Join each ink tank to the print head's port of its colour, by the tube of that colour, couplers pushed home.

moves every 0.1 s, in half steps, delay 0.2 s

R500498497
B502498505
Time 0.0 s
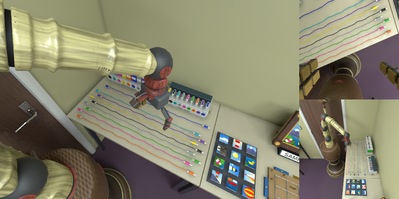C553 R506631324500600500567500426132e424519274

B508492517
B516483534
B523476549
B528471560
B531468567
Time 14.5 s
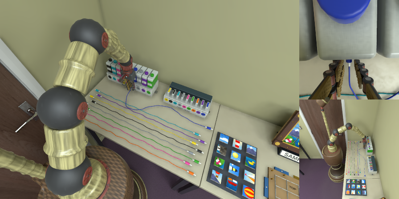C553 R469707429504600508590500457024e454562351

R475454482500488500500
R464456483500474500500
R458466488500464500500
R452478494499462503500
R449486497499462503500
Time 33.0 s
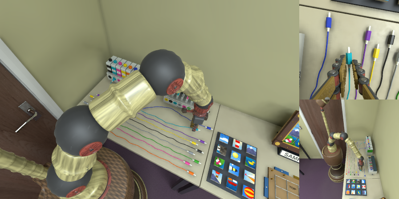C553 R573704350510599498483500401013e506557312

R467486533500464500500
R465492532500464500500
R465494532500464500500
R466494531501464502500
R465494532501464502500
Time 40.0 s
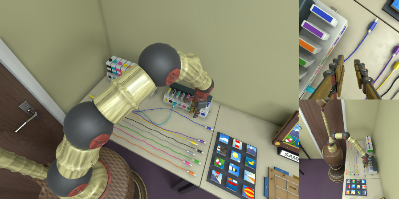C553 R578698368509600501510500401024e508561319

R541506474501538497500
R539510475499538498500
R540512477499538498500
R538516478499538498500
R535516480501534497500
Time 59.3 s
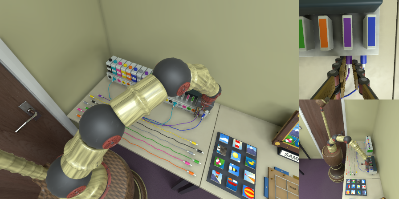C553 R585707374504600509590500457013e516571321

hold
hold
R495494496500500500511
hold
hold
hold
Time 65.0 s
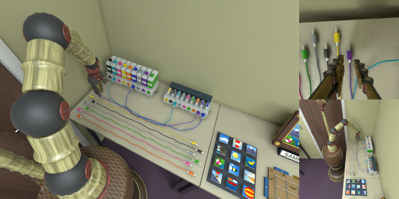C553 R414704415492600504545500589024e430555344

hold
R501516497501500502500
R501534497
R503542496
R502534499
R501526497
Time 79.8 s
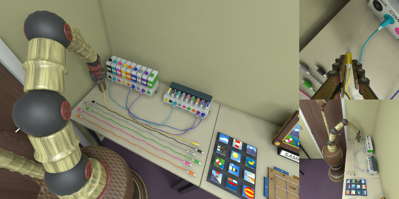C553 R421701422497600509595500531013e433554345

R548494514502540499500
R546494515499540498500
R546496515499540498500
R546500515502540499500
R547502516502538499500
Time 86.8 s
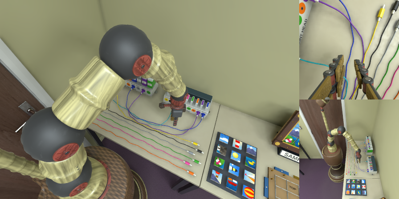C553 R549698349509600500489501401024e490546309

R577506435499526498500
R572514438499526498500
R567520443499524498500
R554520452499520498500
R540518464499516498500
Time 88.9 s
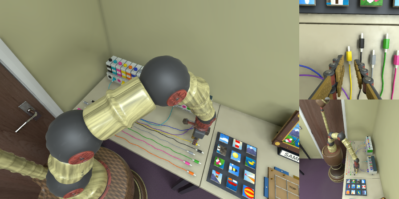C553 R572710330509600497462500408024e509558303

R497518499
hold
R497500499
hold
hold
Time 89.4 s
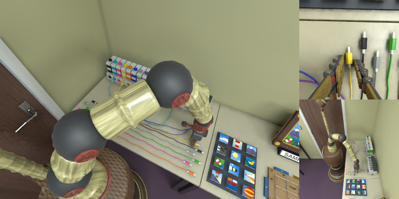C553 R572715330509600497462500408024e511561304

hold
R499496498500500500476
hold
R497496499
hold
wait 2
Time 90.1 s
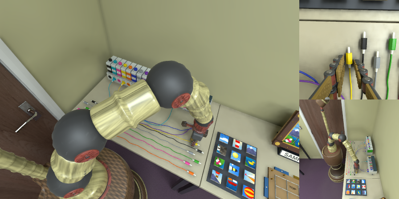C553 R572715330509600497462500408016e511561304

hold
hold
hold
hold
R496492500500498500500
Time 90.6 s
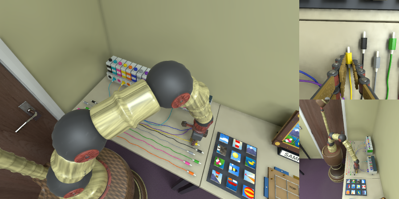C553 R572715330509600497462500408013e511561304

R491472509500490500500
R485452519500482500500
R475442531500472500500
R468446539500464500500
R464458548500462500500
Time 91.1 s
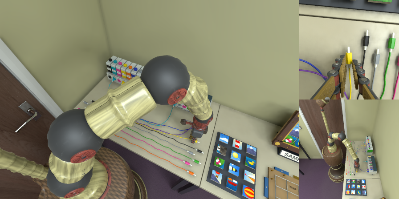C553 R568706335509600498477500403013e506555304

R460472552500462500500
R457484556500460500500
R455490557501460502500
R455494557501462502500
R455494557501462502500
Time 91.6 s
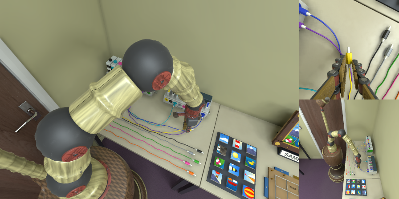C553 R558701349510600501514500401013e498550309

R455496557501460502500
R455496557501460502500
R456496559502462499500
R456494559502462499500
R453494558501460502500
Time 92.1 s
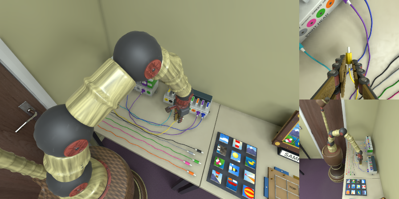C553 R547701364509600504545499411013e493550316

R455494557501460502500
R455496557501462502500
R455498557503462501500
R458500558502460499500
R460502557502460499500
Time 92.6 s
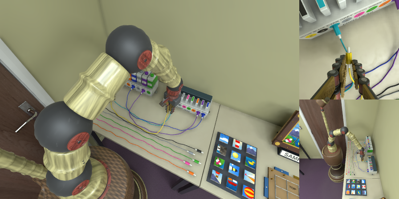C553 R536701379506600507574500433013e487551323

R468512555501464502500
R477522550501468502500
R490526537501480502500
R500522522502492499500
R502512508
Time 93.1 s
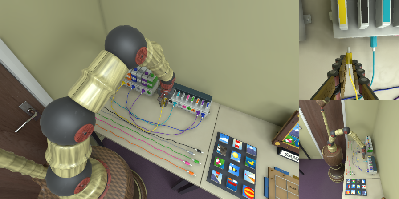C553 R528706394504600508591500458013e486557331

hold
hold
hold
R504496503500502500500
R507496505500504500500
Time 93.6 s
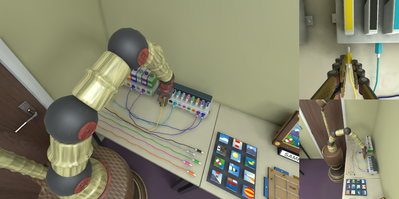C553 R528707395504600509591500458013e486558332

R506496508
R506498511
R506496512
R507496514
R510494520504500498500
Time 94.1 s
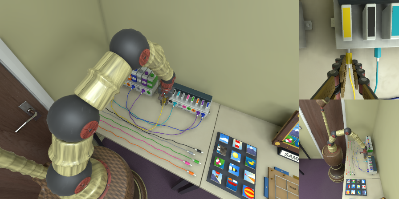C553 R530707397504600508590500457013e487559334

R515492528507500496500
R518488534509500495500
R520486539511500494500
R520486539511500494500
R519486537
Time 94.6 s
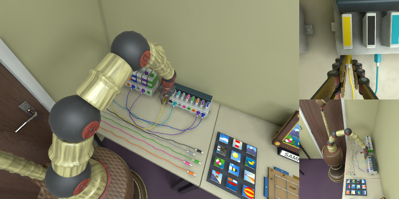C553 R531707400504600508590500457013e488562336

R514488527509500495500
R508492512505500497500
R504494503504500498500
R500496496
R497496495502500499500
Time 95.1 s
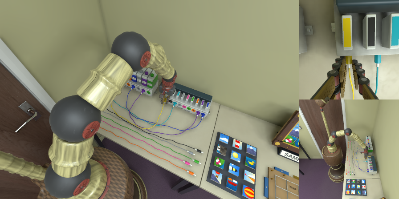C553 R531707400504600508590500457013e488561336

hold
hold
hold
hold
R498496496500500500511
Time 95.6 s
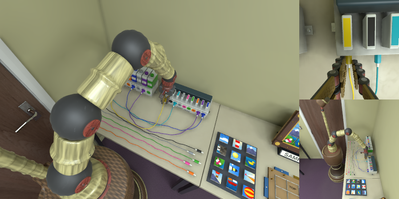C553 R531707400504600509590500457013e488560335

Re507496514
hold
hold
hold
hold
R500486491500502500500
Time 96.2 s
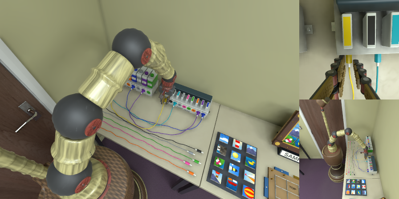C553 R531707399504600509590500457024e488560335

R500464478500504500500
R504448460502514499500
R513450442500528500500
R523466432500536500500
R534480431500538500500
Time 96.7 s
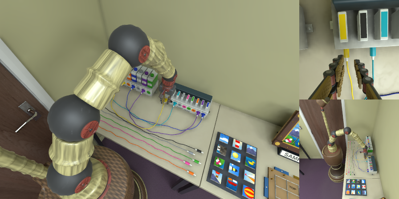C553 R532700393505599509587500450024e486552328

R540492430498540501500
R540496430498540501500
R539498428498540501500
R539498428499540498500
R540496430499538498500
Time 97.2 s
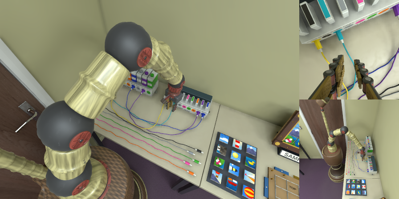C553 R542697375507600507563501423024e490548319

R538498431499538498500
R538500431498540501500
R540500430498540501500
R540498430499538498500
R538498431499538498500
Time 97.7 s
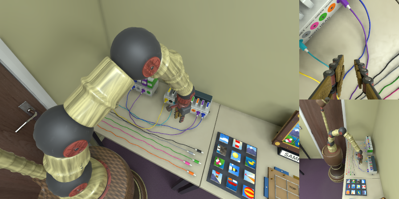C553 R554697355508600503527501404024e495547310

R538496431499540498500
R538498431497540499500
R538502431497538499500
R539508432499538498500
R537512433500538500500
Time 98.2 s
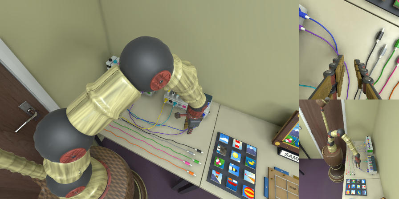C553 R565698336509600500492500400024e501548302

R535516432500538500500
R532518440497536499500
R525518453497530499500
R516514469499520498500
hold
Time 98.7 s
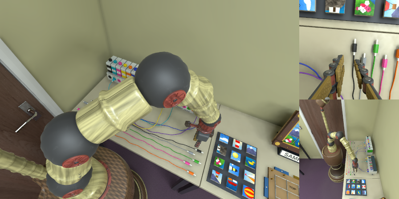C553 R574702321508600497462500408024e509552297

hold
hold
R497496499
R499508498
R499526498500498500500
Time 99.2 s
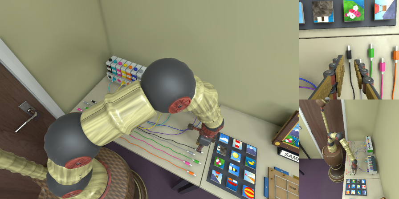C553 R576704319508600496456500410024e509553296

R497538499
R496538500499498498500
R496530500499498498500
R496522500
R497512499
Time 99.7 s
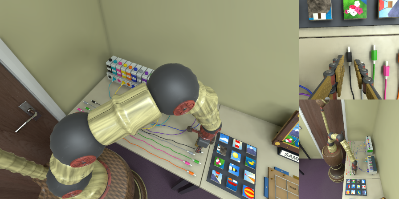C553 R576712319509600496457500410024e513559298

R499504498
hold
hold
hold
R497496499500500500476
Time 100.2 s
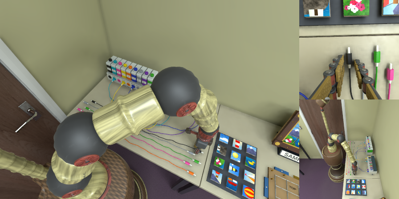C553 R576715319509600496458500409024e514560298

hold
R497496499
hold
hold
hold
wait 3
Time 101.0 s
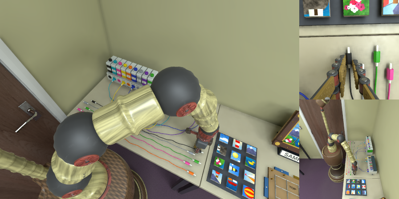C553 R576715319509600496458500409014e514560298

hold
hold
hold
R496484505500496500500
R489464514500488500500
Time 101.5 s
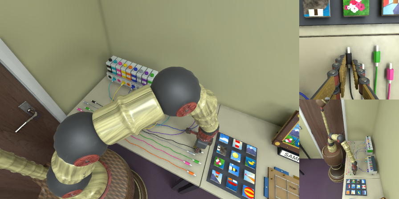C553 R576715319509600496458500409013e514560298

R483448527500478500500
R475444535500470500500
R470450542500466500500
R468462551501464502500
R466476556501462502500
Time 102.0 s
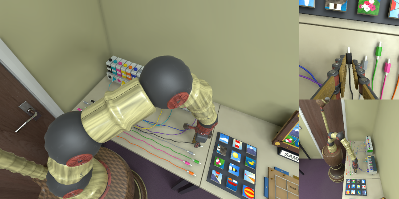C553 R571704326510599497478500402013e506552300

R465486559501462502500
R463492560500464500500
R462494558500464500500
R461496559503462501500
R461496559503462501500
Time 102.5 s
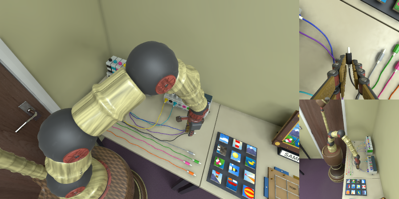C553 R561701344510600501516499401013e500550306

R462496561501464502500
R463494560500464500500
R463496560502464499500
R462496558503464501500
R461494559501462502500
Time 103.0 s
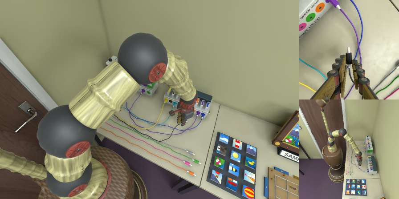C553 R553701358509600504545499411013e496550313

R463494560501462502500
R463494560500464500500
R462496561503464501500
R462498561503462501500
R465502559501462502500
